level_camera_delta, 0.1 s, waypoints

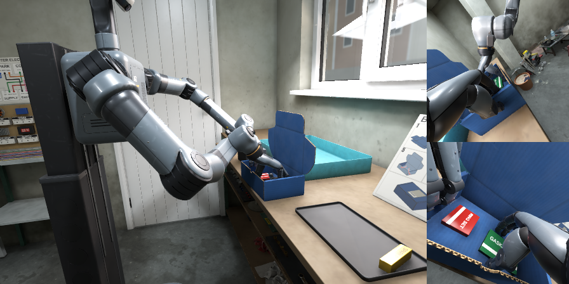R 192 372 810, 0 100 -1, 100 0 9, 68, tips 17 4 124, 27 88 125, 6 89 124, -13 40 67. L 147 334 953, 3 95 -30, -16 31 94, 4, tips 16 -38 123, 25 -59 124, 6 -58 125, -13 -42 57. Base. Camera 1192, -1 23 97, 100 6 0

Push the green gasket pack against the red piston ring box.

R499500500500502499489t500505500i500493500m500493500r500501500 L501500500500501500497t504472487i499513495m500516491r500500500 B500500500
